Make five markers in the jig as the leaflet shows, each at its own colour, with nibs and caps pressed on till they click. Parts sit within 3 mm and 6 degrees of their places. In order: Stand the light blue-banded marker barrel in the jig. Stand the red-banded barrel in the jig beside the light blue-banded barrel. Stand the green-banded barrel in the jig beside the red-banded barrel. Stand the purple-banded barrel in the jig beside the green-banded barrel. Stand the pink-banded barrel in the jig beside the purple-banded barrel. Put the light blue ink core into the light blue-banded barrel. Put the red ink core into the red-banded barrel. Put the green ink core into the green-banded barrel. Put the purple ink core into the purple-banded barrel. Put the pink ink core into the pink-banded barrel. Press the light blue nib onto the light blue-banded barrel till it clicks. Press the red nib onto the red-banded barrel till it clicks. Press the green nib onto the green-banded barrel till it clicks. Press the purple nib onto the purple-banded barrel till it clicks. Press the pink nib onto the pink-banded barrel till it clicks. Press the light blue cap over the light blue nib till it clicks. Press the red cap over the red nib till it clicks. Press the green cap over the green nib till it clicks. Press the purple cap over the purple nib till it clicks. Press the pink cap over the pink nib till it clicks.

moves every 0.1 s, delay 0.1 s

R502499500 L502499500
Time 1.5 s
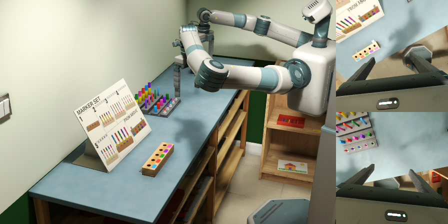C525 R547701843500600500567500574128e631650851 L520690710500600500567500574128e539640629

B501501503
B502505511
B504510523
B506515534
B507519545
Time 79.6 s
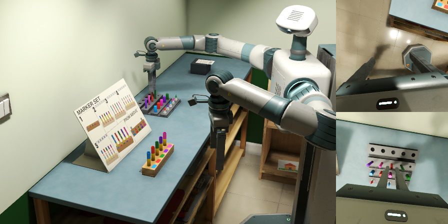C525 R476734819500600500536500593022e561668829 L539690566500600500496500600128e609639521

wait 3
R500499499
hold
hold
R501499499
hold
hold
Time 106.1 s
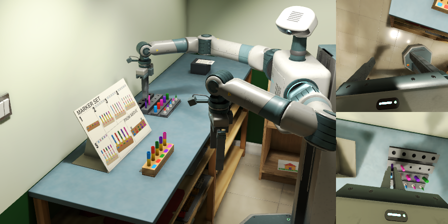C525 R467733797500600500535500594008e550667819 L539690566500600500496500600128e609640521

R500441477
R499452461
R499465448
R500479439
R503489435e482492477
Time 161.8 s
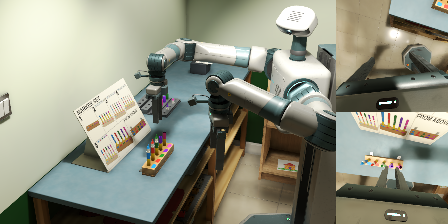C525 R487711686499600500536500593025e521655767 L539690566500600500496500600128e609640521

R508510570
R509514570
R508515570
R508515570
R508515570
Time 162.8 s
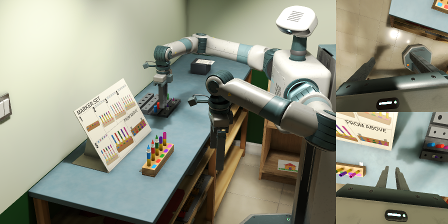C525 R493724746500600500536500593025e546664816 L539690566500600500496500600128e609639521

R508516569
R507516569
R507516569
R508518569
R508521567
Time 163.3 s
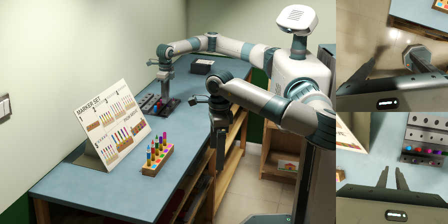C525 R495730773500600500536500593025e560667828 L539690566500600500496500600128e609639521

R507523560
R506525549
R504522532
R503518517
R501511507
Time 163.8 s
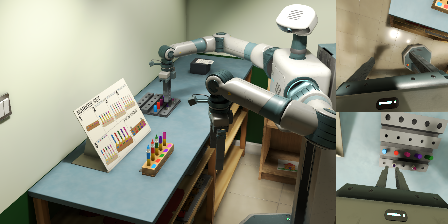C525 R497741798500600499536500593025e573670837 L539690566500600500496500600128e609639521

hold
R501500500
hold
hold
hold
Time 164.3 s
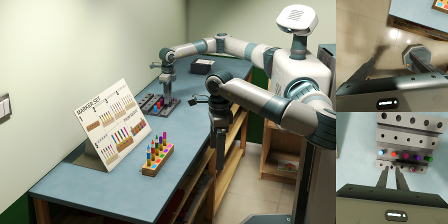C525 R497743799500600500536500593025e573671837 L539690566500600500496500600128e609639521

hold
hold
R500499499
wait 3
R501506500
R501513500
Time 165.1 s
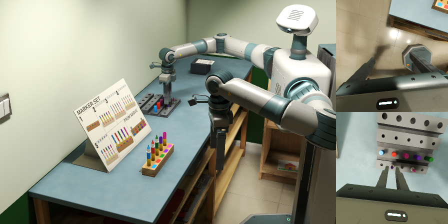C525 R497743799500600500536500593025e573671837 L539690566500600500496500600128e609639521

R501519500
R501520500
R501517500
R501512500
hold
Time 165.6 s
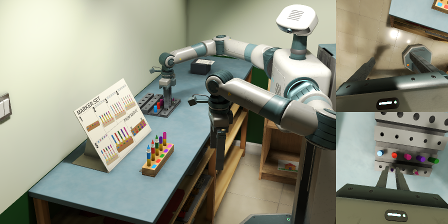C525 R497751798500600500536500593025e573674836 L539690566500600500496500600128e609639521

R501502500
hold
R501499500500500500475
hold
hold
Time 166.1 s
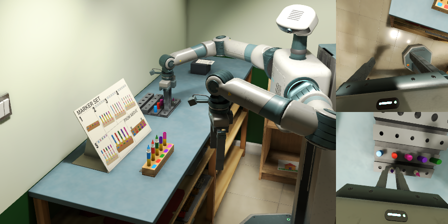C525 R497752798500600500536500593012e573674836 L539690566500600500496500600128e609639521

hold
R501498500
R501492500
R501483498
R500475488
R499471475
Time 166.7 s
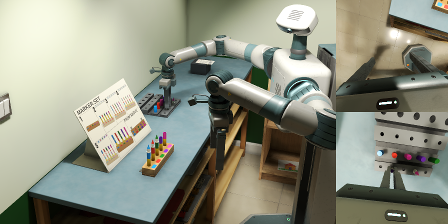C525 R497748797500600500536500593011e573673836 L539690566500600500496500600128e609639521

R498472458
R497475446
R497479438e467493479
R496481434e464495475
R496483433e461495471
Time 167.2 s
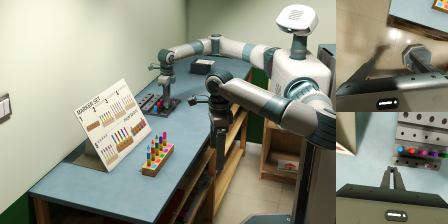C525 R496737775500600500536500593011e561670829 L539690566500600500496500600128e609639521

R497485433
R497486434
R497486433
R496487433
R496487433
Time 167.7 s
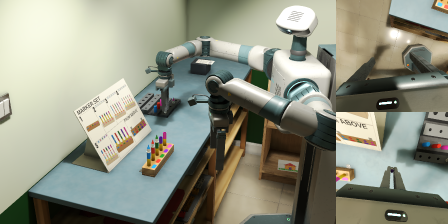C525 R494732746500600501536499593011e544669814 L539690566500600500496500600128e609640521

R496486433
R497486433
R497486434
R497487434e470490447
R496487434e473491445
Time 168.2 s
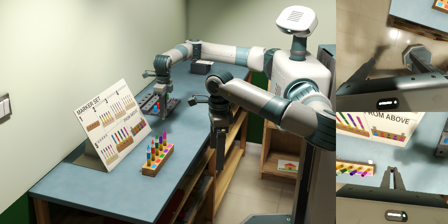C525 R492726719501600501536499593011e532667797 L539690566500600500496500600128e609640521

R496488434e475492443
R496490434499500501500e478495441
R496492435
R497497441
R498503451
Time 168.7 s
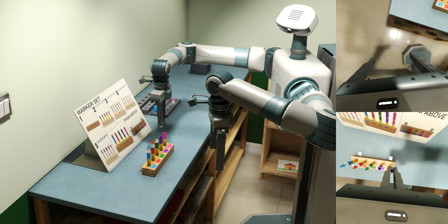C525 R490722688501600500536499593011e521663767 L539690566500600500496500600128e609639521

R499509468
R500511484
R501508495
hold
hold
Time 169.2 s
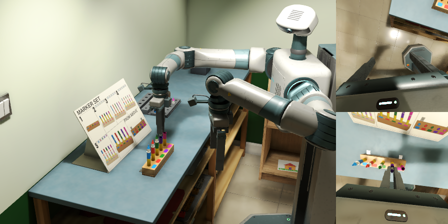C525 R490726679500600500536500593011e519665759 L539690566500600500496500600128e609639521

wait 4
R501499502
hold
hold
hold
R501502502
R501504502
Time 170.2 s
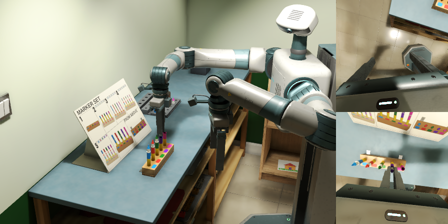C525 R490726679500600500536500593011e519665759 L539690566500600500496500600128e609639521

R501506502
R501507501
R501508501
R501509501
R501509501
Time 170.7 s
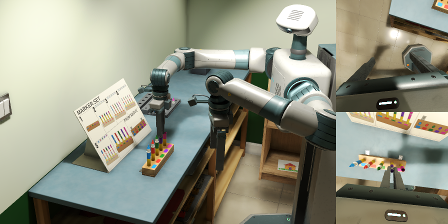C525 R490729680500600500536500593011e519667760 L539690566500600500496500600128e609639521

R501509501
R501510501
R501511501
hold
hold
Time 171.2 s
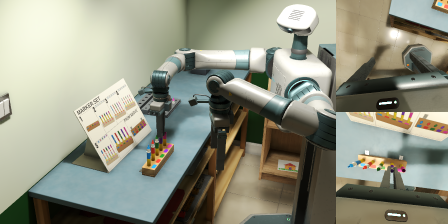C525 R490730679500600499536501593011e519668760 L539690566500600500496500600128e609639521

R501506502
R501501502
R501497502
R501493502
R501492501
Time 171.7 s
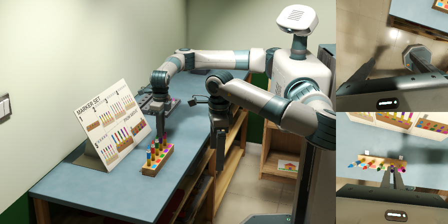C525 R490730679500600500536500593011e519668760 L539690566500600500496500600128e609639521

hold
hold
R501499501
hold
hold
R501503501
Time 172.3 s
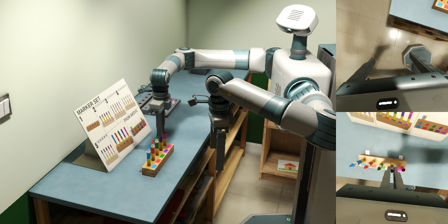C525 R490729679500600500536500593011e519667760 L539690566500600500496500600128e609639521

R501506501
R501506501
R501503501500500500514
hold
hold
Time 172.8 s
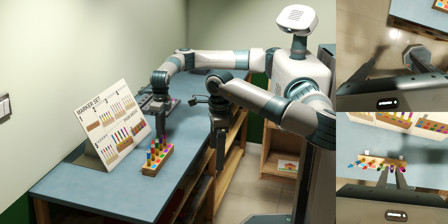C525 R490731679500600500536500593025e519668760 L539690566500600500496500600128e609639521

hold
R501497501
R501490501
R501481502
R502465507
R503454515
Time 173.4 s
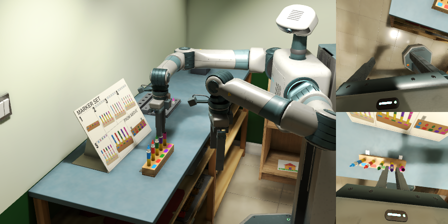C525 R490725680500600500536500593025e519665760 L539690566500600500496500600128e609639521

R504453531
R506462546
R508477560
R509490567
R510502570
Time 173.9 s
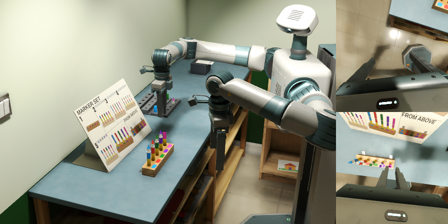C525 R492711696500600500536501593025e522658772 L539690566500600500496500600128e609639521

R509509570
R509513569
R509514569
R510514569e534507553
R509514570
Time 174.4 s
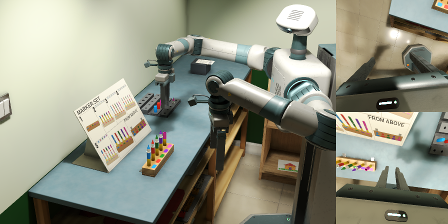C525 R495716726500600499536501593025e533662798 L539690566500600500496500600128e610639521

R509514570
R509514569
R509514569
R509514569
R509514569
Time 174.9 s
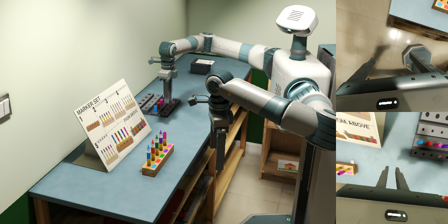C525 R498723759500600499536501593025e554666823 L539690566500600500496500600128e609639521

R510515569
R510515569e543503530
R509514569e542501527
R509515569e538501522
R509516568
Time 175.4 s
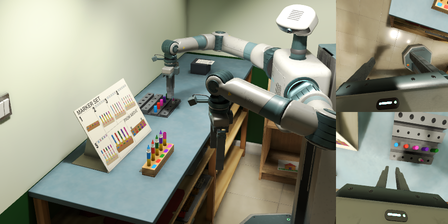C525 R502729789500600499536501593025e573667837 L539690566500600500496500600128e609639521

R509517567
R509519566
R508521559
R507523549
R504521532
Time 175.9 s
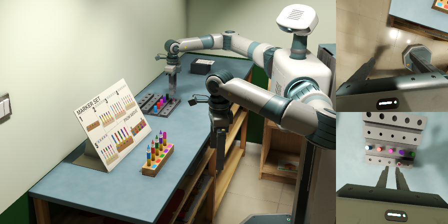C525 R504737814500600499536501593025e584669842 L539690566500600500496500600128e609639521

R503518517
R501511506
hold
hold
hold
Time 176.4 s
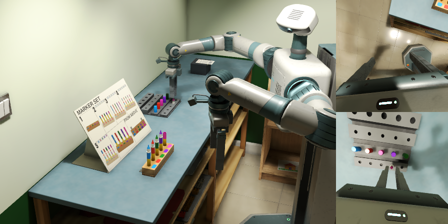C525 R505743821500600500536500593025e587670843 L539690566500600500496500600128e609639521

hold
hold
R501498499
R501498498
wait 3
R500506500e497506499
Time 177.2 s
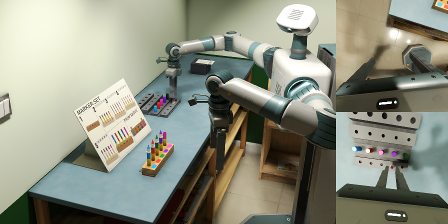C525 R505743820500600500536500593025e587670843 L539690566500600500496500600128e609639521

R500513500e498509499
R501519500
R501520500
R502517500
R501512499
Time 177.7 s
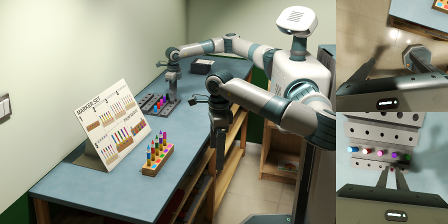C525 R505750820500600500536500593025e587673843 L539690566500600500496500600128e609640521

R501506499
hold
R501500500
R501499500500500501475
hold
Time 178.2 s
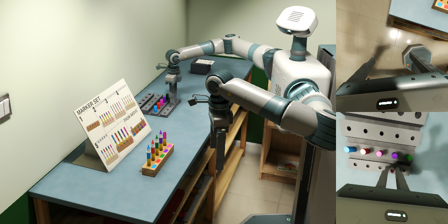C525 R505752820500600500536500593025e586674843 L539690566500600500496500600128e609640521

hold
hold
R501498500
R501491500
R501483498
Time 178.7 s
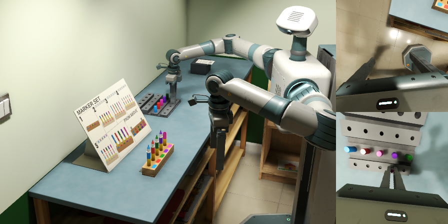C525 R505752820500600500536500593011e587674843 L539690566500600500496500600128e609640521

R500475488
R499472476
R497472459
R496475446
R495479438
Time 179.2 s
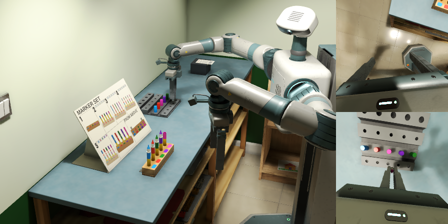C525 R504741808499600500536500593011e583672842 L539690566500600500496500600128e609640521

R494483434e464499483
R495485433e461498480
R495486433e459498477
R495487434e459500475
R495488434e458500472
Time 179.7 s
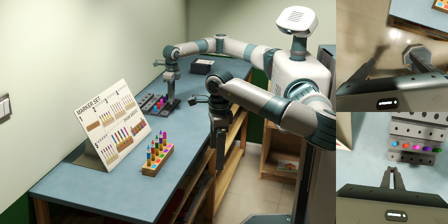C525 R502735782500600500536500593011e571671835 L539690566500600500496500600128e609640521

R495488434e457500469
R495488433e457498467
R495488433
R495487433
R495487434
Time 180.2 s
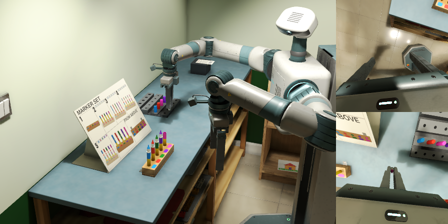C525 R499729750500600500536500593011e549671819 L539690566500600500496500600128e609640522

R495487434
R495488434
R495487434
R495488433
R495488433
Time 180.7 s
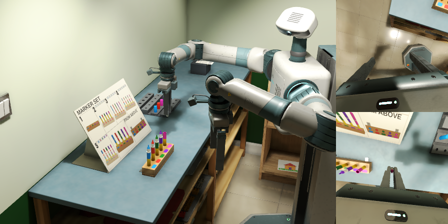C525 R497724721500600500536500593011e533669797 L539690566500600500496500600128e609640522

R495491434
R495493436
R495499442e480495448
R496504452e485498456
R498509469
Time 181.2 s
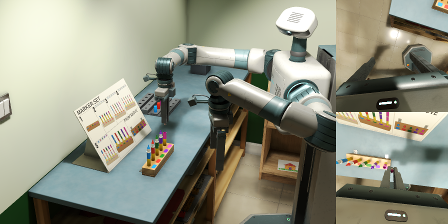C525 R494723694500600501536500593011e522666774 L539690566500600500496500600128e609640521

R500512484
R500509495499500500500
R501504499
hold
hold
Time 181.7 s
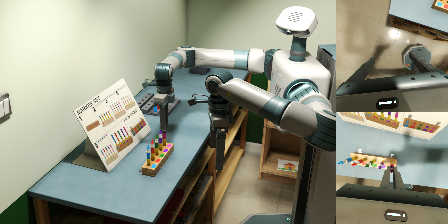C525 R494726690500600500536500593011e521668770 L539690566500600500496500600128e609640521

hold
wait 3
R501499503
hold
hold
hold
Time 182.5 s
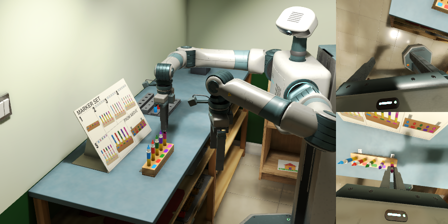C525 R494726690500600500536500593011e521668770 L539690566500600500496500600128e609640521

hold
R501502501
R501504501
R501506501
R501507501
R501508501
